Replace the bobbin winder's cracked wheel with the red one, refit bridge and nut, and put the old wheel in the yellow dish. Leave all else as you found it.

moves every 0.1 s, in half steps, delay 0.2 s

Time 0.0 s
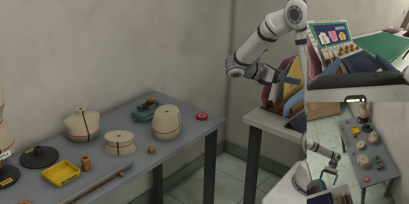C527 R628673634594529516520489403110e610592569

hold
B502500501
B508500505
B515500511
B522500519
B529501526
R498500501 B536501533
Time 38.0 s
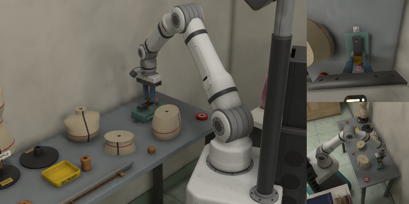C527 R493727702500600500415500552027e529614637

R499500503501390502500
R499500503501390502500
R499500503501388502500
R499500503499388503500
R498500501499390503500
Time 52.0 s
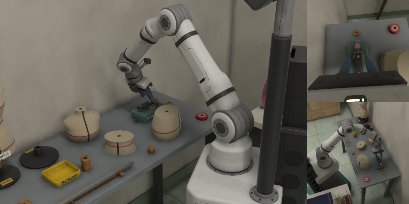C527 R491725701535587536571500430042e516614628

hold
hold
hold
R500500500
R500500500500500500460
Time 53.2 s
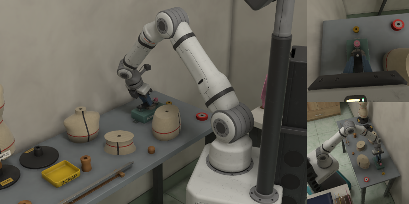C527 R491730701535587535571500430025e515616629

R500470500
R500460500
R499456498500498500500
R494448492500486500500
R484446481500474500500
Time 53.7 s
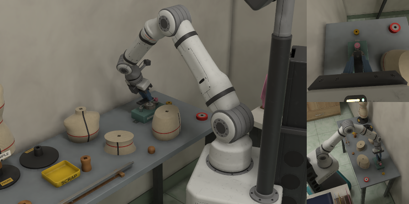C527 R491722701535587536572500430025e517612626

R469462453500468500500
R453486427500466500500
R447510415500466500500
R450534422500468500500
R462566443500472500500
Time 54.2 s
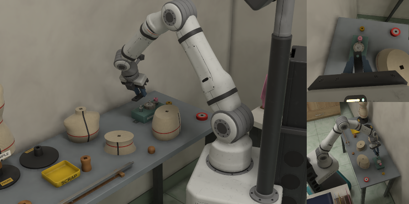C527 R481715686523586545589500454025e520604613

R477590465498474501500
R489596485498480501500
R496588495500486500500
R499566498
R502542499
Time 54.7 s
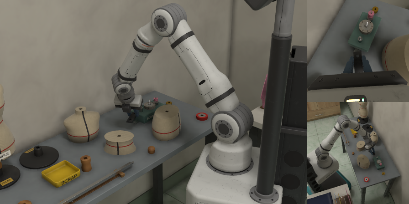C527 R475737678514586548596500473025e510611616

R502526499
R500518500
R500508500
R500506500
hold
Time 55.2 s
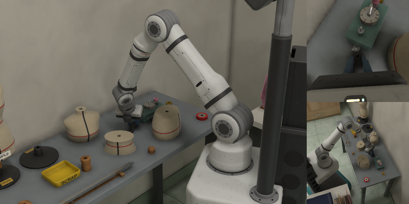C527 R475744677513586549597500474025e506615618

hold
R500500500500500500500
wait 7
R500500500500500500540
R500502500500500500540
R501504502498500501540
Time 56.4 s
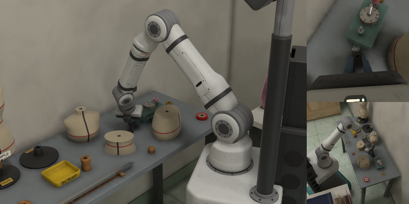C527 R475744677513586549597500474025e506615618

R501502502498500501534
hold
hold
hold
hold
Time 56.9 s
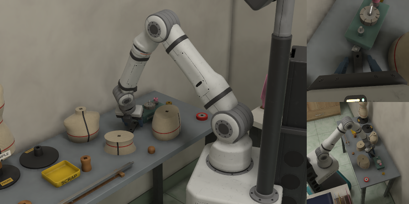C527 R475744678513587548597500474066e506615619

hold
R500488500
R500470500
R500444500500502500500
R503422501500506500500
R511416515500510500500
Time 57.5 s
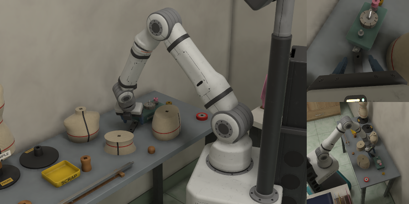C527 R475738678513587548596500474066e510611616

R524422533500512500500
R537442555500514500500
R550464574500514500500
R555484585499514498500
R555496585500514500500
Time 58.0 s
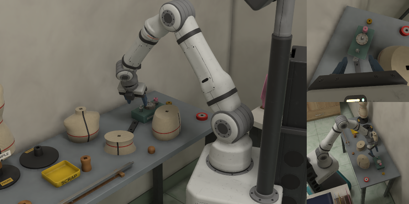C527 R483720689518587546593500463066e520604616

R544508565502516499500
R532518540502516499500
R516530519500512500500
R506542508500506500500
R501546502
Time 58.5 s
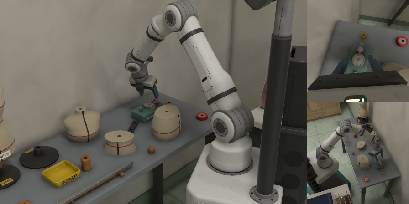C527 R494723704525587543587500451066e522609625

R499544498
R499534498
R500524500
R500514500
hold
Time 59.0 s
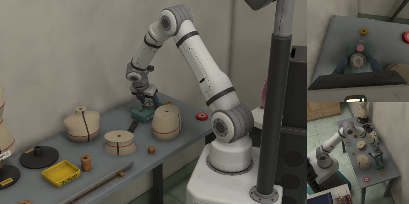C527 R494733704525587543587500450066e518614630

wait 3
R500500500500500500460
R500500500500500500460
R500500500500500500460
R500498500500500500460
R500498500500500500460
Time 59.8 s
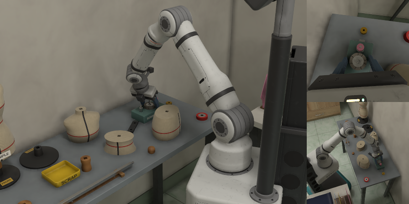C527 R494734704525587543587500450051e518615630

R500498500500500500490
R500492500500500500490
R500472500500500500490
R502452499
R501440497
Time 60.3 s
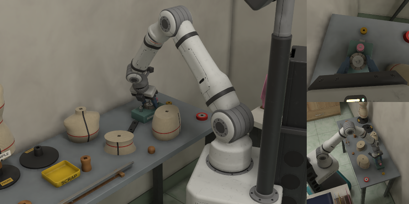C527 R494731704525587543587500450049e519613629

R496440497500496500500
R489450490500484500500
R477462475500472500500
R462468452500466500500
R448472432500466500500
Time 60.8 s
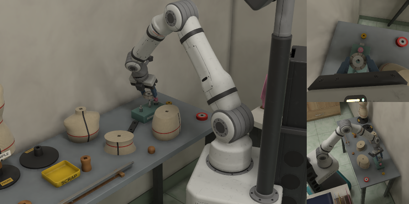C527 R491718701520587546592500460049e524605621

R439478418500468500500
R437482413500470500500
R436486411498474501500
R436492411498476501500
R436496411500476500500
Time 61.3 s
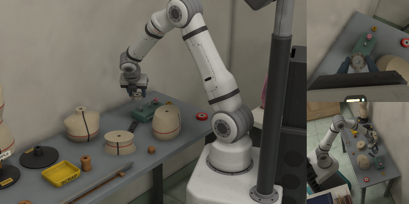C527 R477712682507586550599500486049e524599607

R434496412500478500500
R436498411498480501500
R437500413498480501500
R436502411498478501500
R436504411500478500500
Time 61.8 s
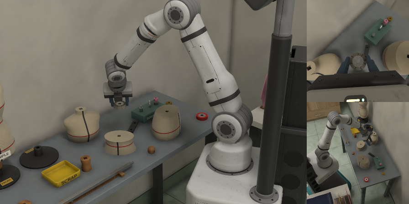C527 R459711658496586550600500507049e520597596

R436506411500480500500
R436508411498480501500
R436510411498478501500
R438514410500478500500
R438516410500478500500
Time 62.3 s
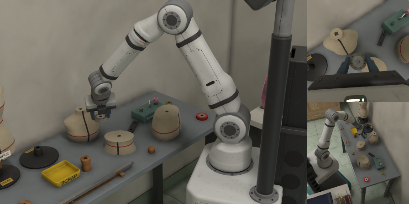C527 R441713633487587548596500527049e514599587

R436518411498478501500
R437522413498476501500
R439528414500474500500
R439534414500472500500
R442542419498470501500
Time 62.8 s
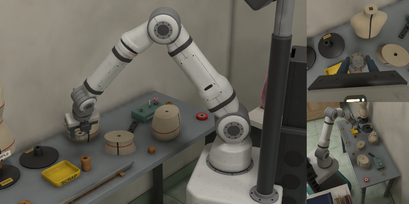C527 R424718609477587544588499547049e504605577

R450550431498466501500
R461554445498466501500
R478548466499474503500
R491534486501482502500
R498516496500490500500
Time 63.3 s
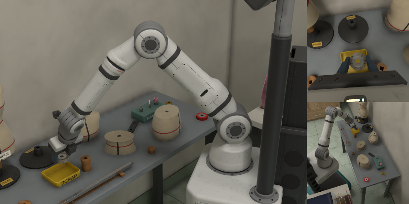C527 R410731590465587535571500571049e494613572

hold
hold
hold
hold
R499512498
R500528496
